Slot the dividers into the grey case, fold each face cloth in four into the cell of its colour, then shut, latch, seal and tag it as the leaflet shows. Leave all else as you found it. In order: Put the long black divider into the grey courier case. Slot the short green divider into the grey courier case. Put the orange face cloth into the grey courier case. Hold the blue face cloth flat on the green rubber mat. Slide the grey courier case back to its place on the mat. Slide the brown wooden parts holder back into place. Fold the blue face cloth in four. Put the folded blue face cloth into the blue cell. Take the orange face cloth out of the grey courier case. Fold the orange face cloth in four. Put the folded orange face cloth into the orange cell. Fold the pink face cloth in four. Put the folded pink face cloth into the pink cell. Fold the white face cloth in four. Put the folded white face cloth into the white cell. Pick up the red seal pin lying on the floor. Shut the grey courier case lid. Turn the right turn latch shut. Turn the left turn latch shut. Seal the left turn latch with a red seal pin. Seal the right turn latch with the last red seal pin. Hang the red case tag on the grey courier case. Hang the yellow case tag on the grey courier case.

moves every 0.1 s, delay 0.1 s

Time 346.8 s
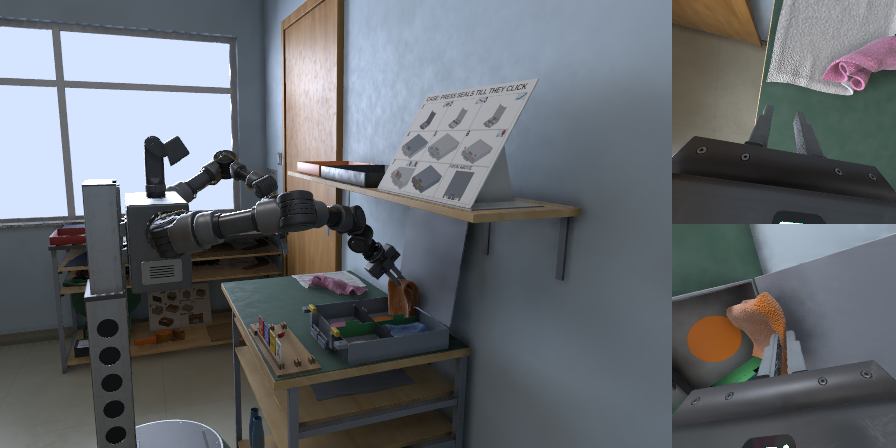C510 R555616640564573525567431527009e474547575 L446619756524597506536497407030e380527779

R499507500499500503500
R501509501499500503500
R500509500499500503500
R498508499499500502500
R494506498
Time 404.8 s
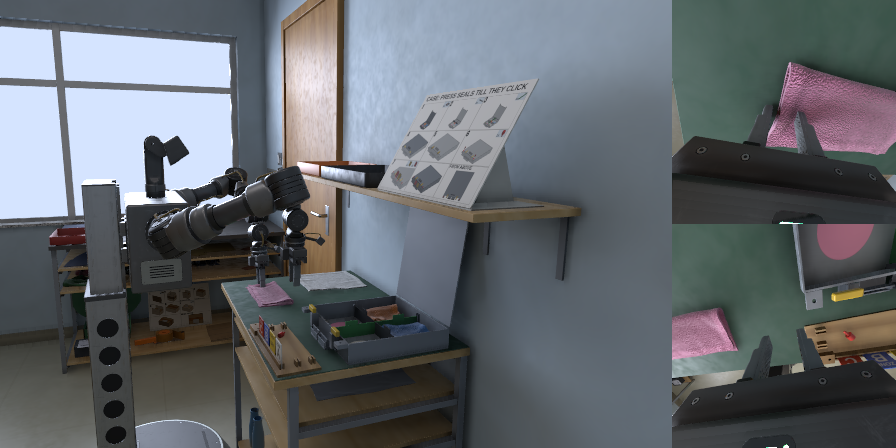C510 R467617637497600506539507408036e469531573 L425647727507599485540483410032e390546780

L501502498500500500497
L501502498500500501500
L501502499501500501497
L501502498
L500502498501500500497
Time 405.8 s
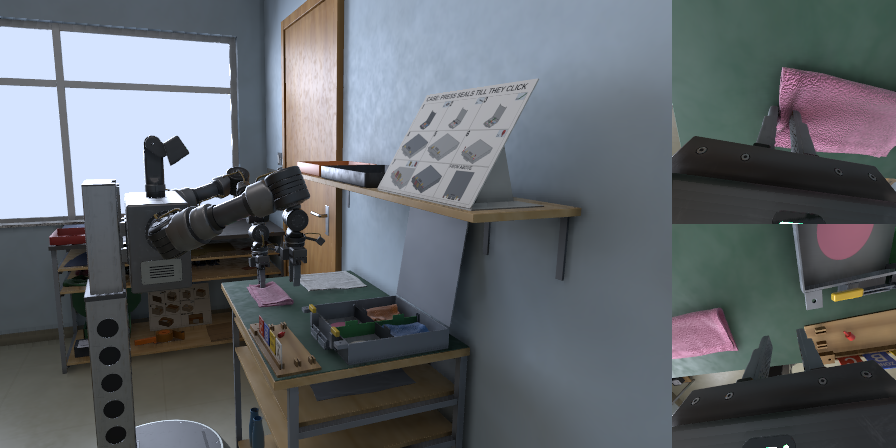C510 R467616637497600506539507408036e469531573 L425647725506599488540486409017e393545777

L500503499501500500497
hold
L500503499502500501497
hold
L500503499
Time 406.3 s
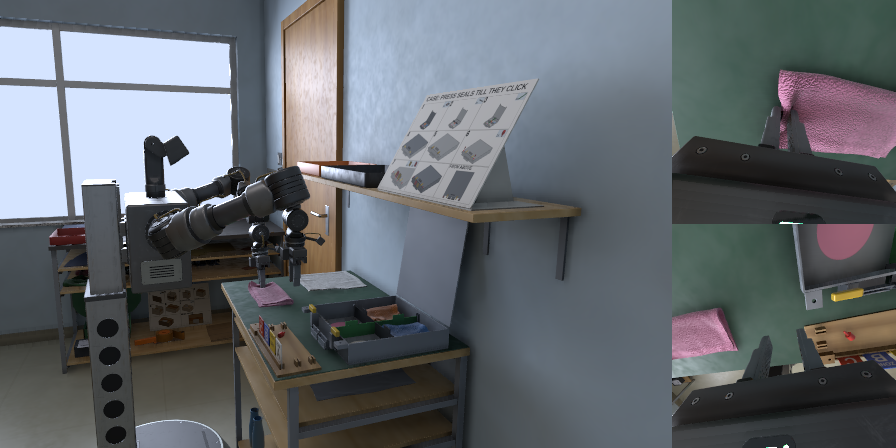C510 R467616637497600506539507408036e469531573 L426647724506599489541488409011e394545775

L500503499501500501500
hold
hold
L500503499500500500497
hold
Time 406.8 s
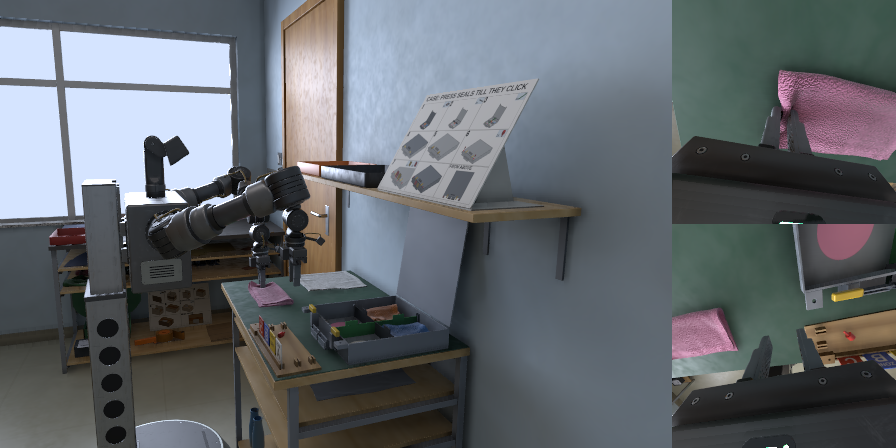C510 R467617637497600506539507408036e469531573 L426647724505599491541490409010e395544774

hold
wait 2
L500501499
L501498498
L502493497501500501500
L502487495
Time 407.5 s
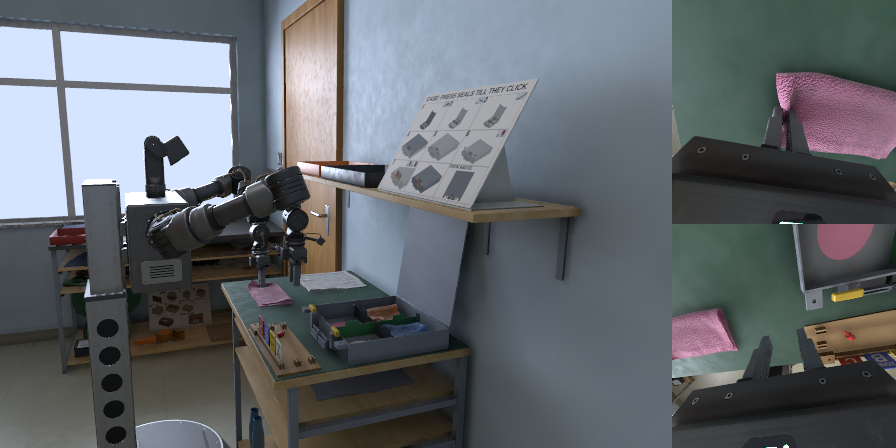C510 R467617637497600506539507408036e469531573 L426646723504599491541490409007e396543773

L503482492502500501497
L503480491503500502500
L505480489503500502500
L506481487503500502500
L506484485504500502500
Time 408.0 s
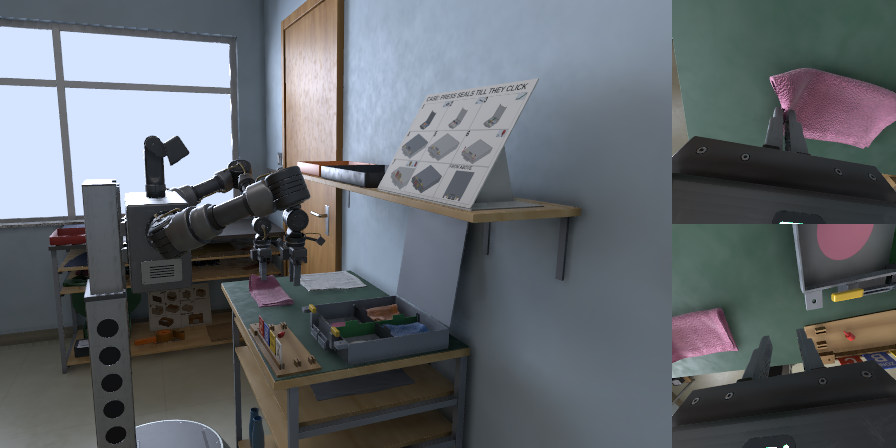C510 R467616637497600506539507408036e469531573 L428637719502600495541494409004e398537768

L507486483504500502500
L507487482505501502508
L508487482505501502500e512486469
Re499497501 L508489482505501502500e512487468
L508491482505500502500
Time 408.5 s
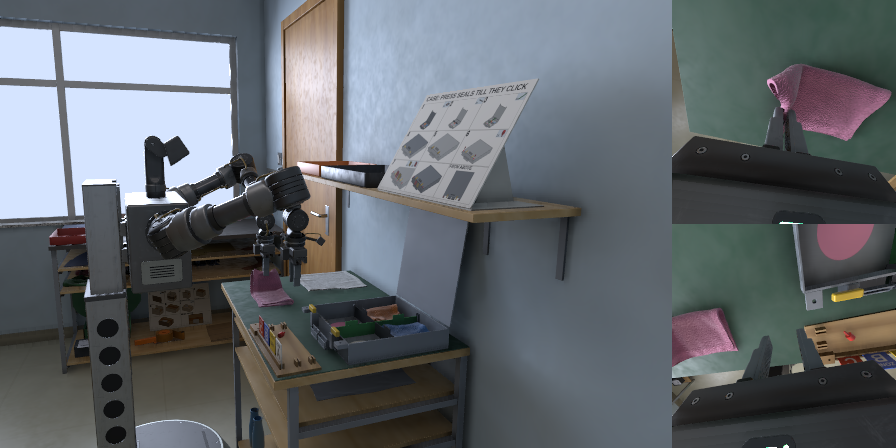C510 R467617637497600506539507408036e469531573 L432630710498600503540503408004e404530755

L507494481505500502500
L508497480504500502500
L508500480504500502500
L508504480504501502500
L508507480504501502500
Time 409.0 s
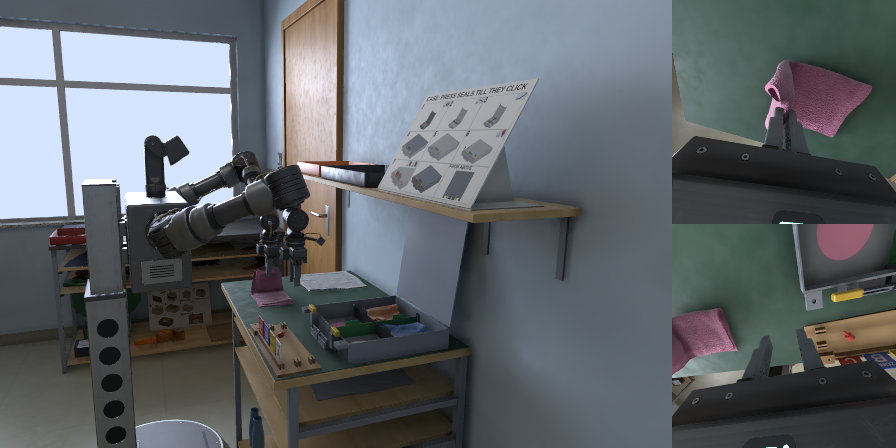C510 R467617637497600506539507408036e469531574 L436628700494599511540512409005e410527739

L508508480504500502500
L508509479504500501500
L508510480504500501500
L507511481503500501500
L507512482502500501500
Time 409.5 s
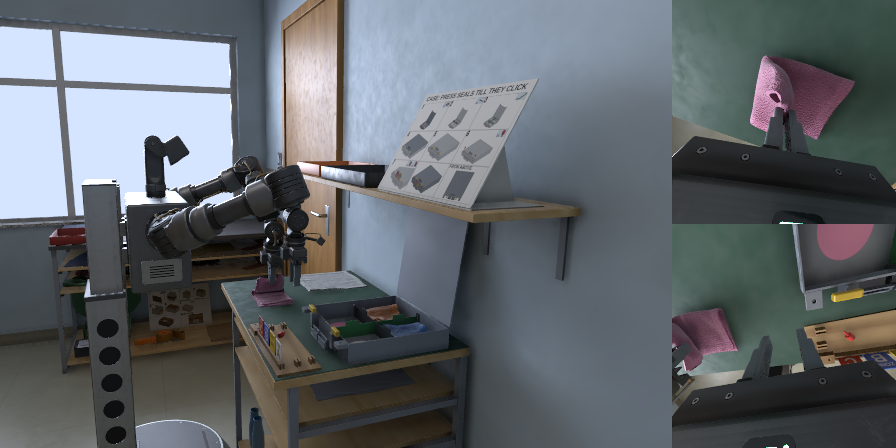C510 R467617637497600506539507408036e469531574 L440633690491598518539520410005e416532723

L507514483
L507515484501500500500
L506515485501500500500
L504512488501500500500
L503508492
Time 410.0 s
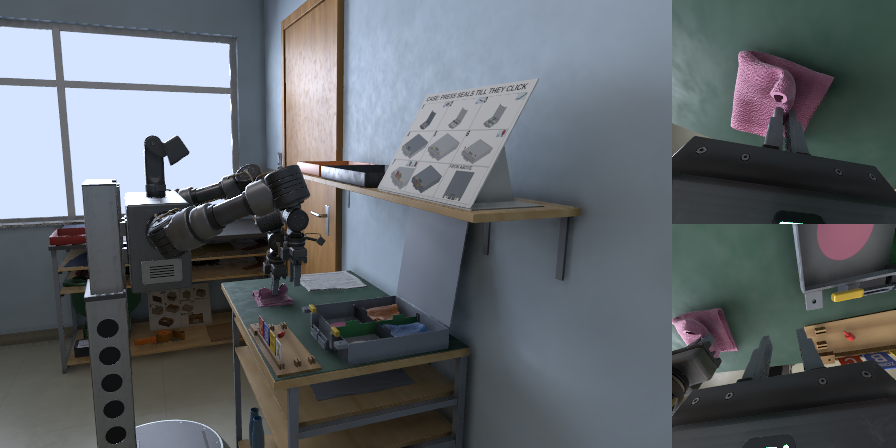C510 R467617637497600506539507408036e469531574 L444640681490597520538522410005e420539711

L502505495
hold
L500501499
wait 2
L500500499500500500524
L500499498499500500500
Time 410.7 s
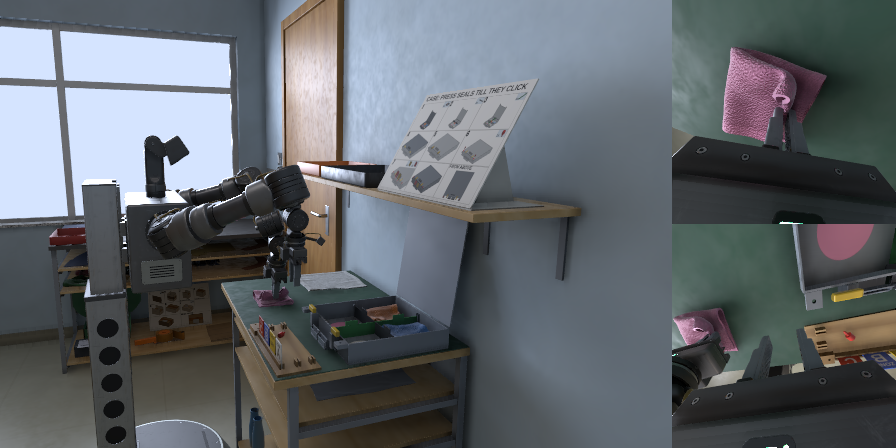C510 R467617637497600506539507408036e469531573 L445642679490597520538522410005e421541708

L501499496498500499500
L502500495497500499500
L503501493497500498500
L504501491496500498500e500500500
L504502490496500498500e499498502
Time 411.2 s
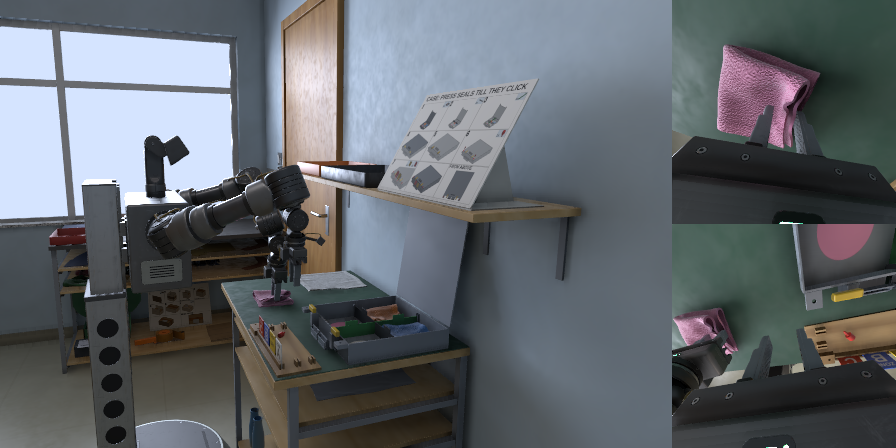C510 R467617637497600506539507408036e469531573 L446642676492598516539518410029e421541709

L503501491496500498500e500501503
L503501491496500498500e501503504
L503501491495500498500e501502505
L504501491495500498500
L504501491495500498500
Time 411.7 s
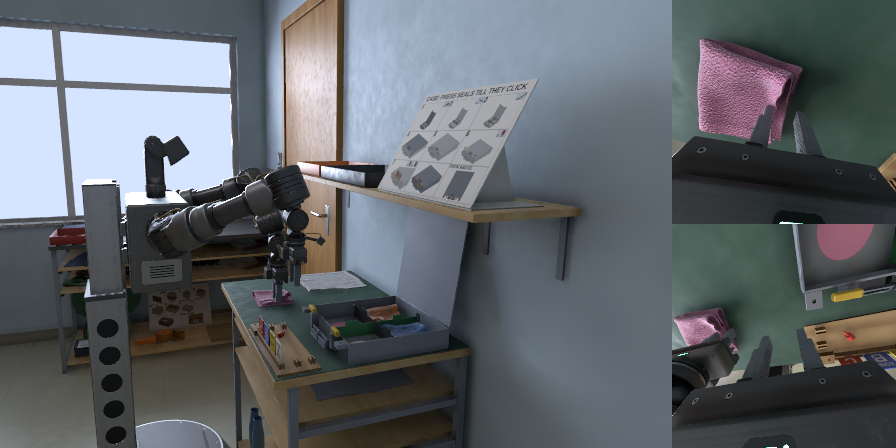C510 R467616637497600506539507408036e469531573 L448643672495599509539510409029e421542710

L504501490495500498500
L504501491496500497500
L504500491496500497500
L503499490495500498500
L503499491495500498500
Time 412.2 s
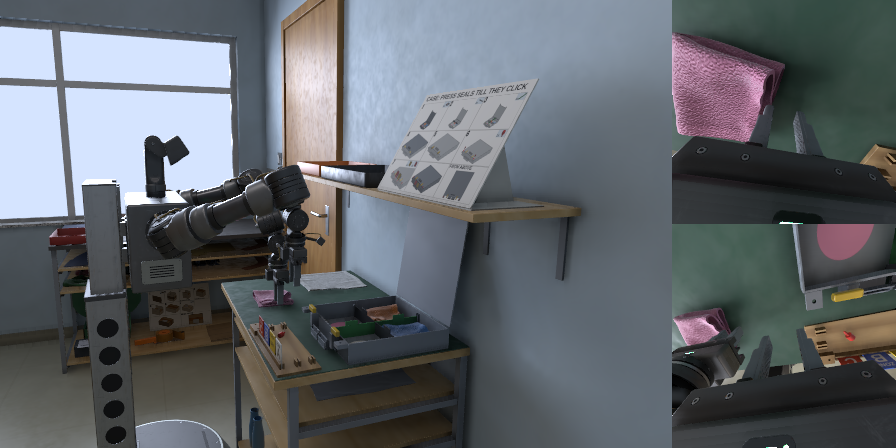C510 R467617637497600506539507408036e469531573 L450643667499600501540501408029e421543712

L503500493
L502500496498500499500
L501500497498500499500
hold
hold
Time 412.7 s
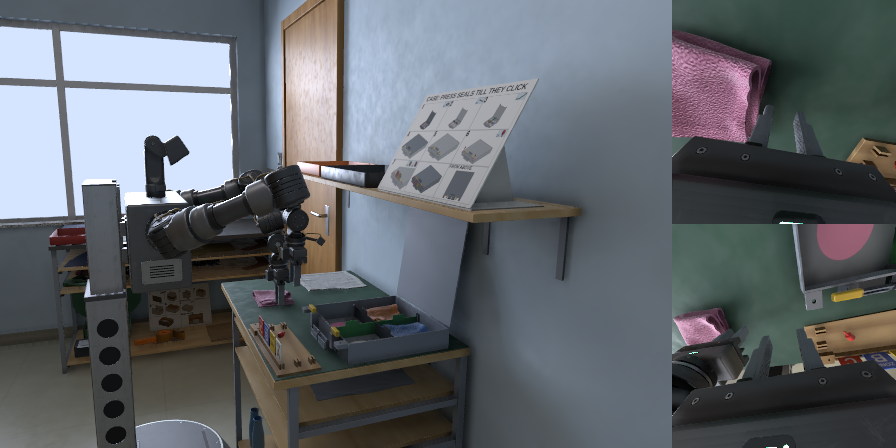C510 R467617637497600506539507408036e469531573 L451643664502600495539495408029e421544714

hold
L500500500
hold
R500500500500500500505 L500497500
L500493500
L500484500
R500500501 L500474500
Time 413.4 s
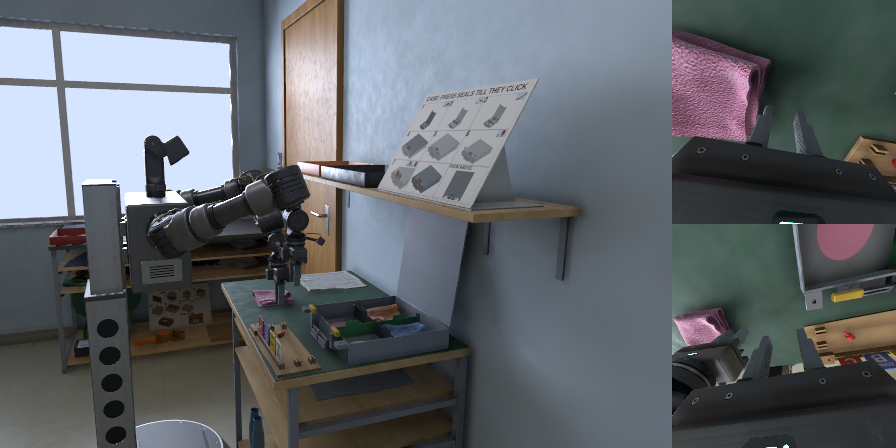C510 R467617637497600506539507408041e469531573 L451641664502600495540495408029e421542715

R499500503 L499468507
R498501506499500499500 L496469518501501500500
R496501509498500499500 L493473530
R495502512497500499500 L491476538500502501500
R495502513496500499500 L490479542500502501500
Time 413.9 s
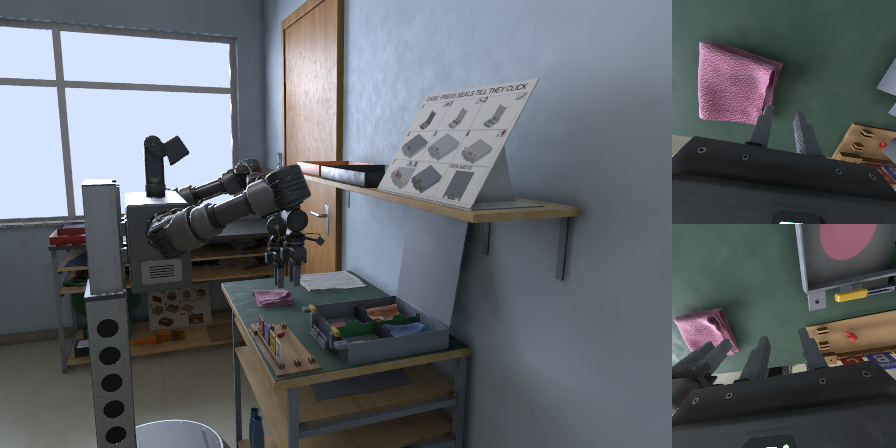C510 R466617639498600504539505408041e469530579 L449626672502600496538495408029e416531725

R494502514496499498500 L490482543501502500500e482480534
R492502517497499498500 L492486544502501499500
R489503521497500498500 L494490546502501498500
R487504526497500499500 L497494547502500497500
R485505529497499499500 L499497549502500496500
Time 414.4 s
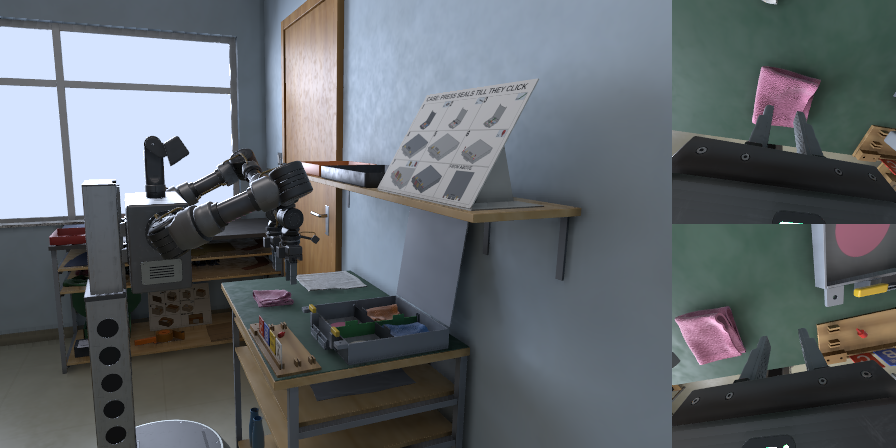C510 R462619648501600498540498408041e469529595 L445619695504600498536497407029e406524744

R485505529497499499500e492492542 L499497549502500496500
R485505529497499498500e487486544 L498497548502500496500
R485505529497499498500e486490543 L498497548503500495500
R484505529497499498500 L498498548503500495500
R485505529497499499500 L499498547502500496500
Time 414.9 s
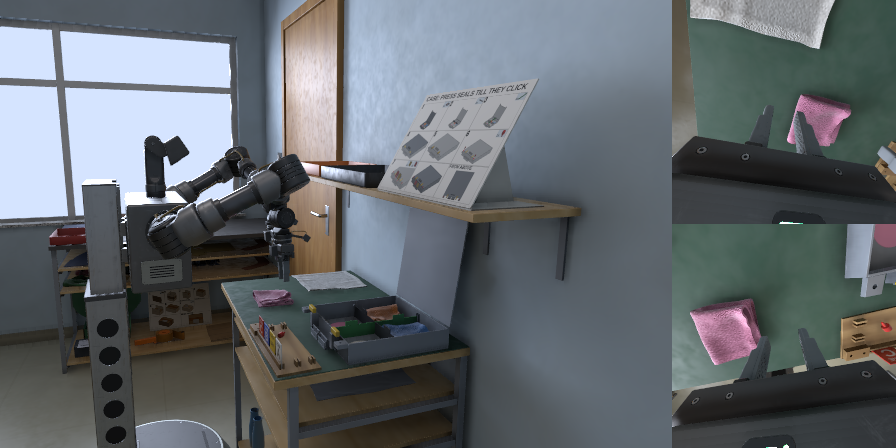C510 R454621664504600492541491409041e464525617 L444617721512599502536497407029e395523761

R485507530497498499500 L500498546502500496500e477499526
R483511532497498498500 L501499541502499496500
R481515535497498498500 L502501535501500497500
R481518537497498498500 L503503531501500497500
R481520537497498498500 L504504531501500497500
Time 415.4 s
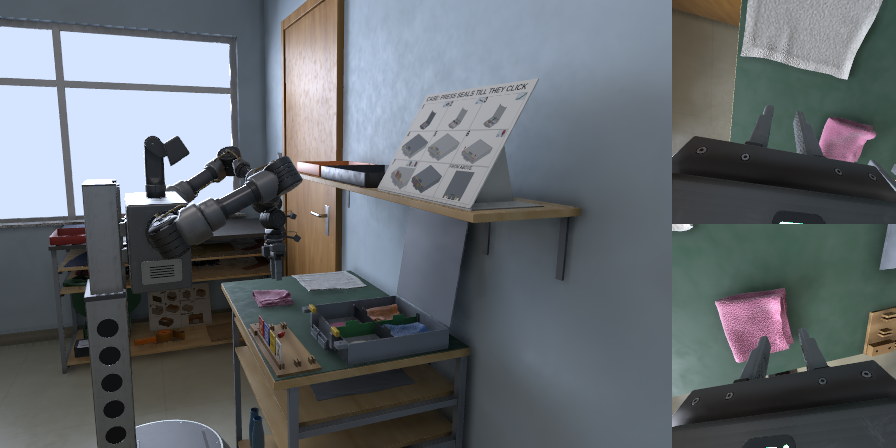C510 R446626679507599487543485411041e457529635 L444617740518598504536497407029e386524771

R482518535498498498500 L503504528501500497500
R483516531498498499500 L502503525501500497500
R487512524498498499500 L502502519
R492509516 L502501512
R496505509 L502500506500500499500
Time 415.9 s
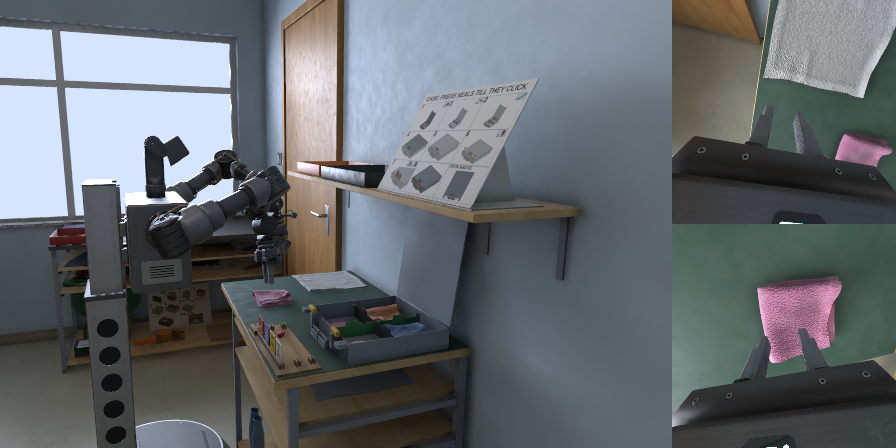C510 R437635696510598482546480414041e446537656 L446619754523597505536497407029e381527778

L501500502
hold
hold
hold
R500501500
R500502500500501500500
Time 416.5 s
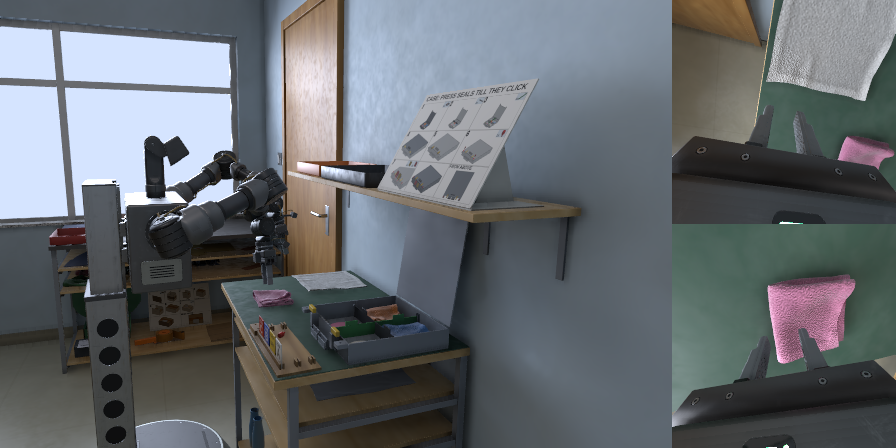C510 R436636698510598482546479414041e444539658 L446619756524597505536497407029e380528779

R500504499500502499500
R500505499499502499500
R500507499499503500500e498503503
R500508499500504500500
R501508499500504500500
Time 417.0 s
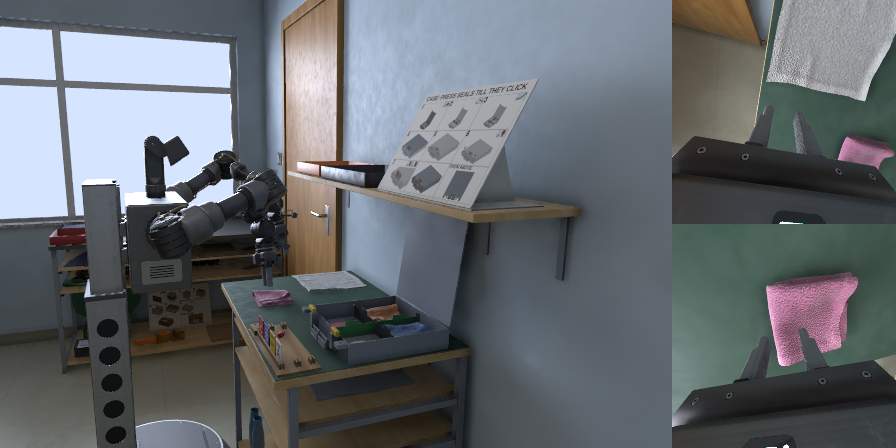C510 R436638698510598481543478412041e443540659 L446619756524597505536497407029e380528779

R500509498500504500500
R500509499500504499500
R500509499500504499500
R500507499499503500500
R500506499499503500500
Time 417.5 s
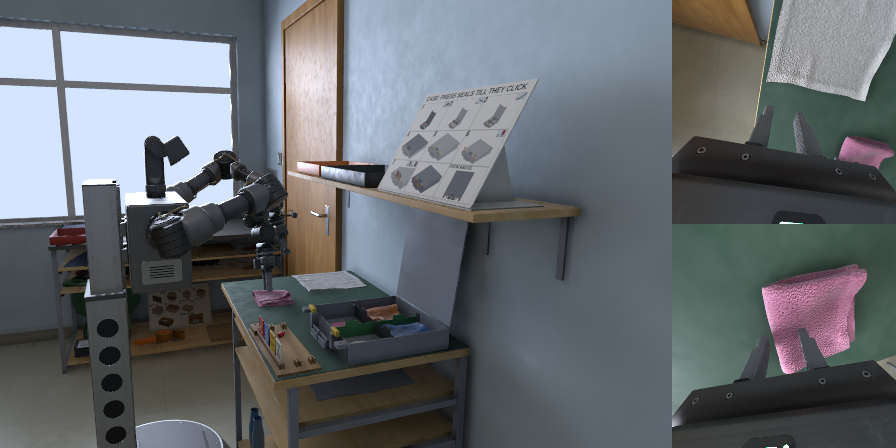C510 R436644697509598480536478409041e444545660 L446619756524597505536497407029e380528779

R500504499
R500503500
hold
hold
hold
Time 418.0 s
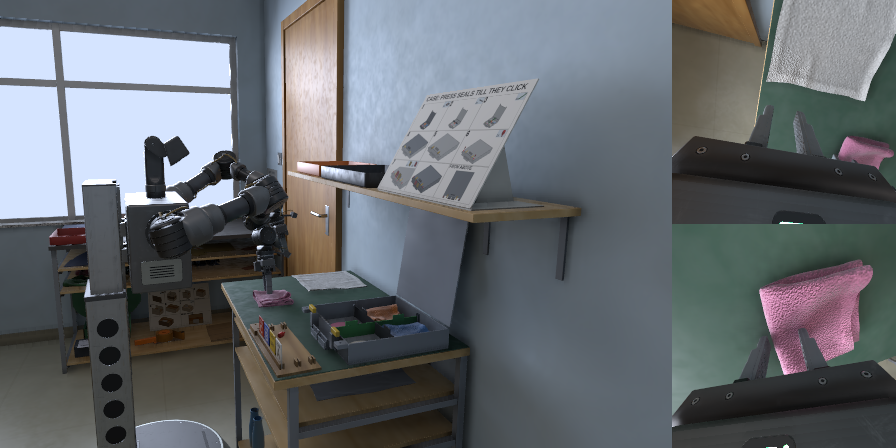C510 R436645697509597479534477409041e444546661 L446619756524597505536497407029e380528779

R500501499500501500500
R500502499
R501503499
R501503499
R500503499
R500502499
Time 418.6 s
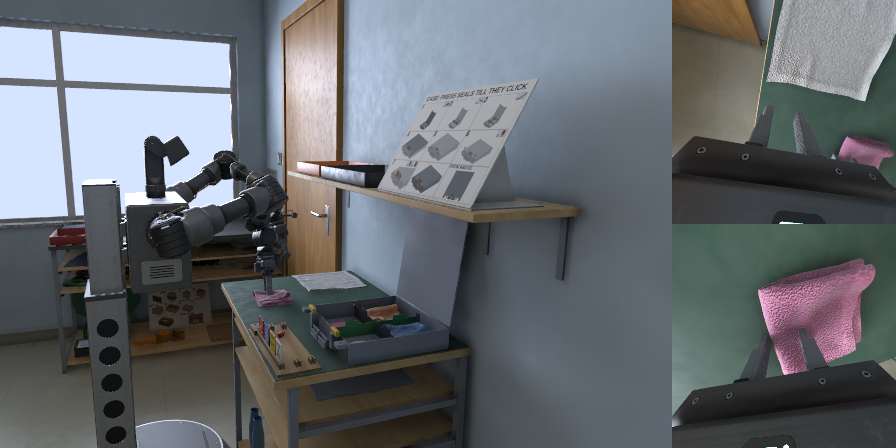C510 R436646697509597479533477409041e444546661 L446619756524597505536497407029e380528779

R500502499
hold
R500502499
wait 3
R501502499501500500497
R501502498
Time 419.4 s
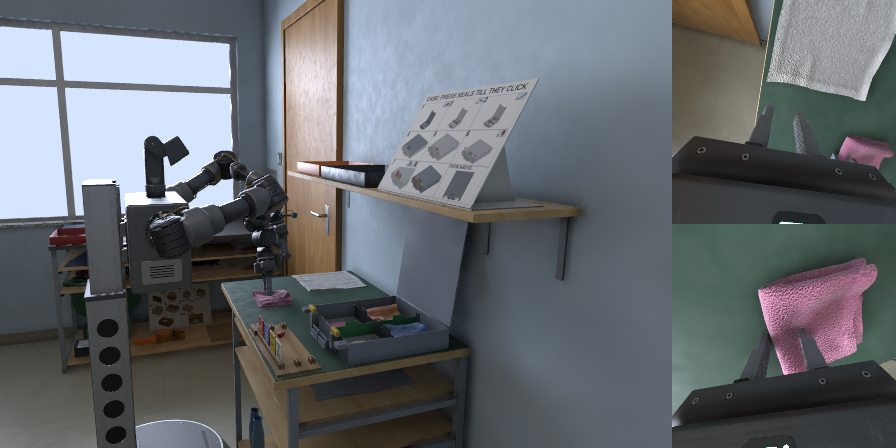C510 R436647697509597479533477409041e444547661 L446619756524597505536497407029e380528779

R501502497501500501500
R501501498501500501497
R501502498
R501502498501500500497
R501503498502500501500
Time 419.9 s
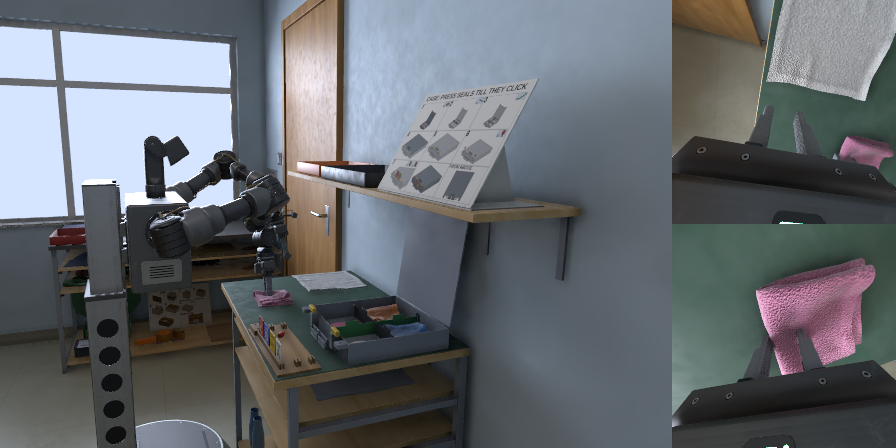C510 R436647696508598480533478408032e446547659 L446619756524597505536497407029e380528779

R501503498502500501497
R501502498
R501502498501500501497
R501503498502500501500
R501503499502500501497
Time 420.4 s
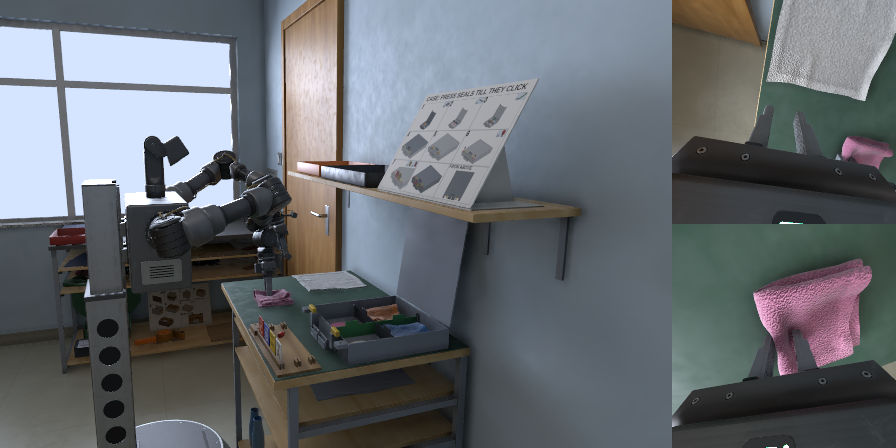C510 R436647695507598482534481408026e447547658 L446619756524597505536497407029e380528779

R501503498
R501503499501499500497
R501503498502499500500
R501503498502500501500
hold
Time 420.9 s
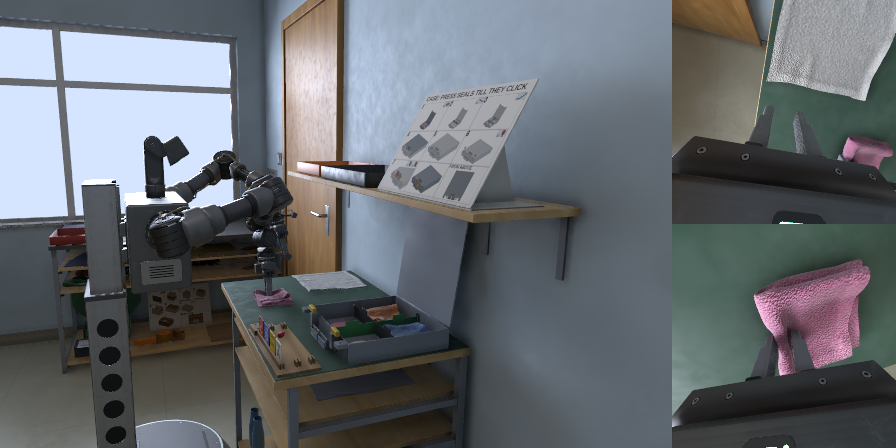C510 R437646695507599485534483408022e449546656 L446619756524597505536497407029e380528779

R502503498501500501497
R502502497501500500496
R502503497501500500500
R502503497501500501500
R502503496501500501500
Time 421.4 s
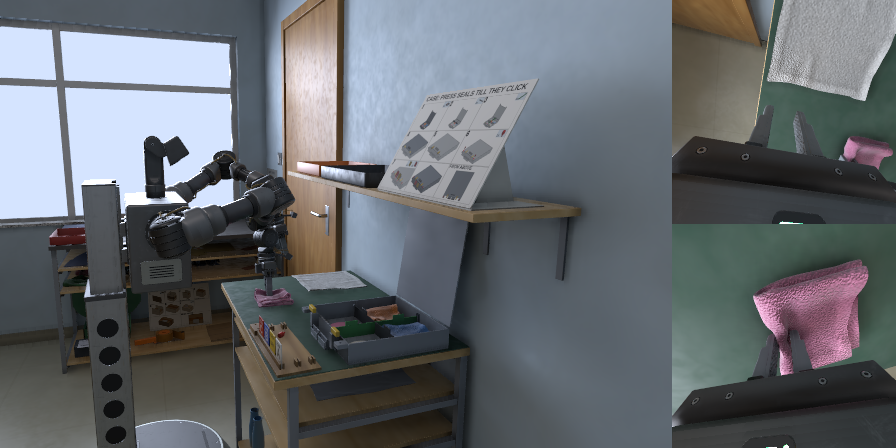C510 R437646695506599487534486407019e451546654 L446619756524597505536496407029e380528779

hold
hold
hold
R501503497499500500497
hold
hold
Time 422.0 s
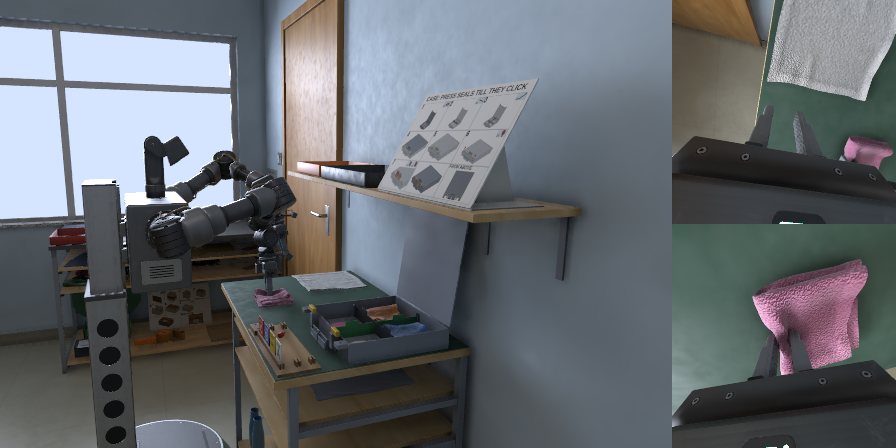C510 R437646694505599488534487407017e452546653 L446619756524597505536496407029e380528779

R502504497500500500497
hold
hold
R501502497499500499497
R502499496
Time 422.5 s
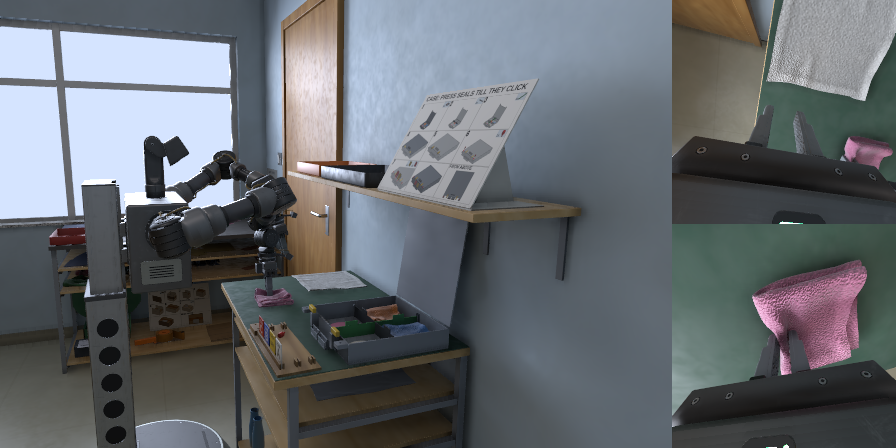C510 R437646694505599488534488407014e452546652 L446619756524597505536497407029e380528779

R502493496499500500497
R502487495
R503481495500500500497
R503477494
R503476493
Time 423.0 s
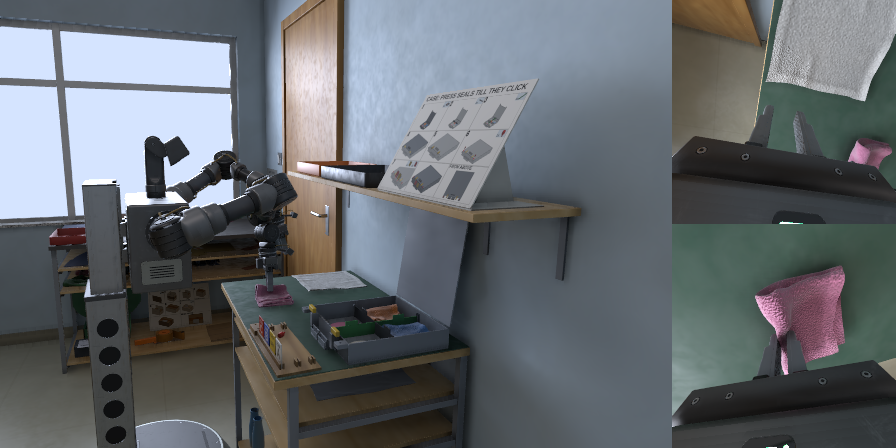C510 R438638692505599488534487407010e453540649 L446619756524597505536497407029e380528779

R504477493501499501500
R505477493502498501500
R506478491502497501500
R506477491502497501500
R506477491502498501500
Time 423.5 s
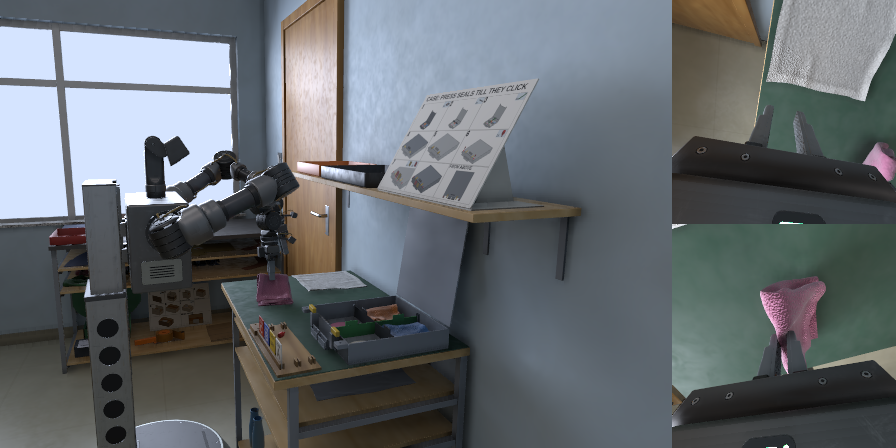C510 R441626688504600491538491408010e456531640 L446619756524597505536497407029e380528779

R506478491502498501500
R506479491502497501500e502483482
R506481492502497501500
R504483493501498501500
R502488496501499501500
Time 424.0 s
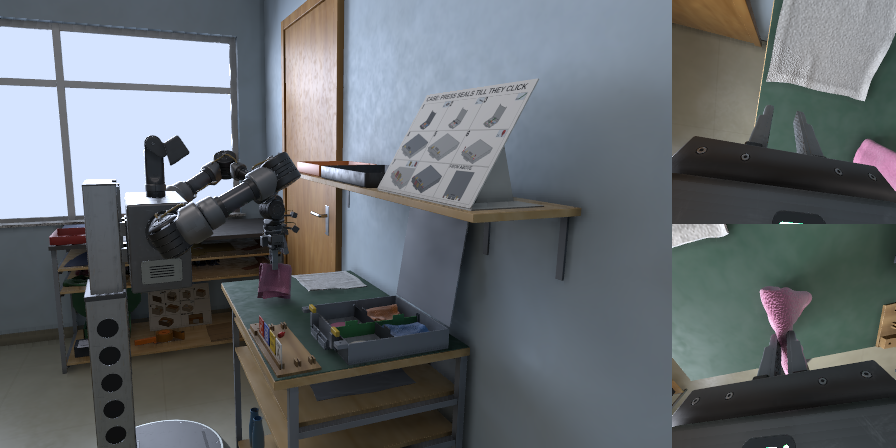C510 R444616683503600495542494409010e457524631 L446619756524597505536497407029e380527779

R502493498
R501497499500499500500
hold
hold
hold
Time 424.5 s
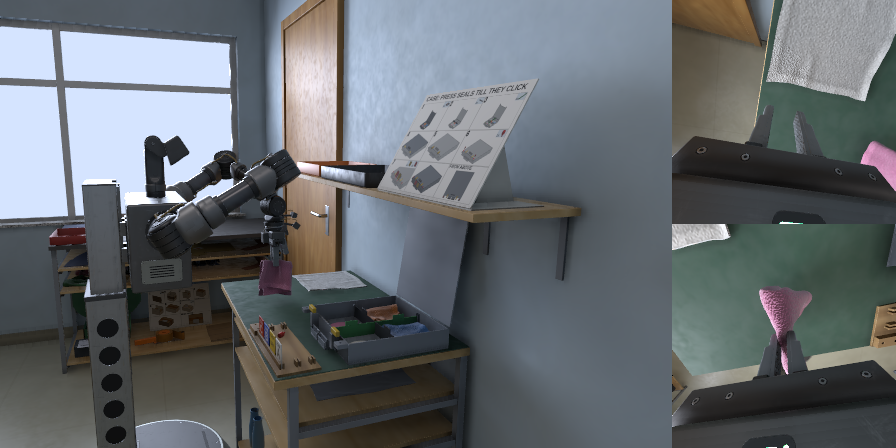C510 R445614683502600496542495410010e457523629 L446619756524597505536497407029e380527779

hold
hold
hold
hold
hold
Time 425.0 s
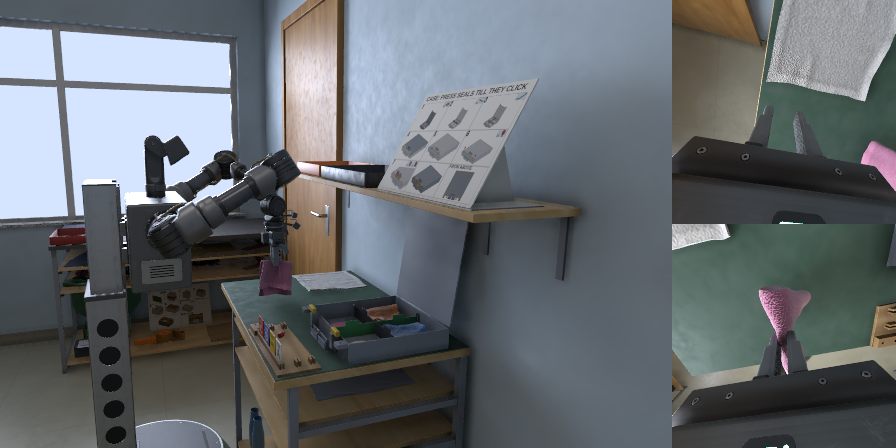C510 R445614683502600496542495410010e457523630 L446619756524597505536497407029e380527779

hold
hold
hold
hold
hold
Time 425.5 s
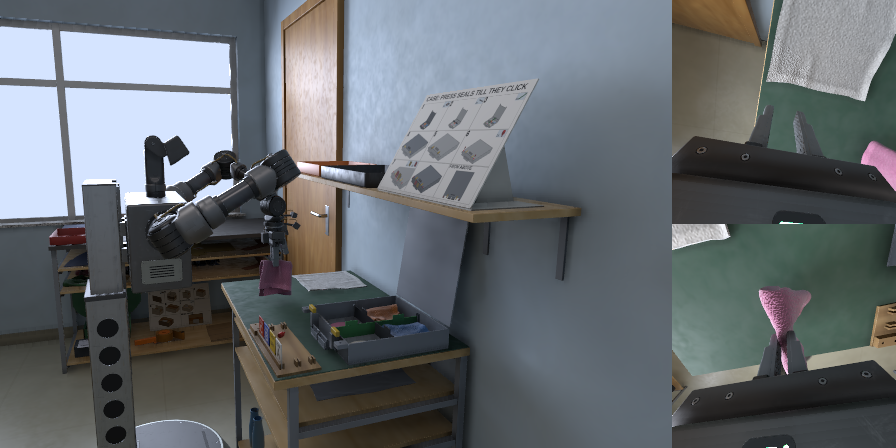C510 R444614683502600495542495410010e457523630 L446619756524597505536497407029e380527779

hold
hold
hold
hold
hold
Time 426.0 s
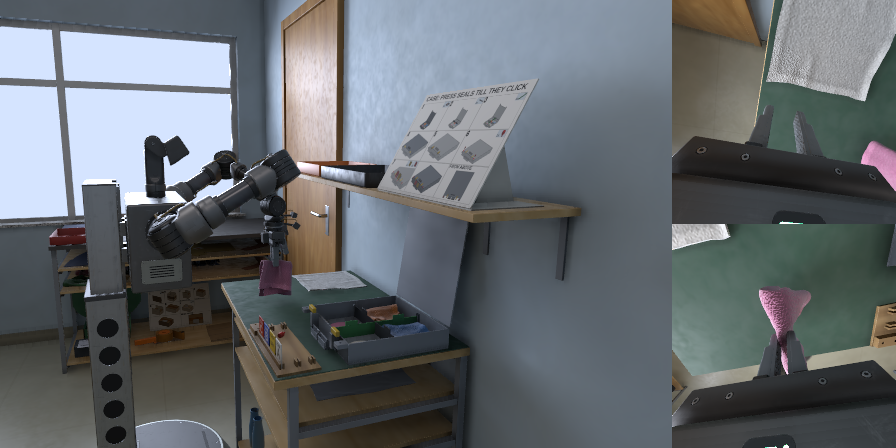C510 R444614683502600495542495410010e457523630 L446619756524597505536497407029e380527779

hold
hold
R502498498500498500500
R505497495500496500500
R511494491499492499500
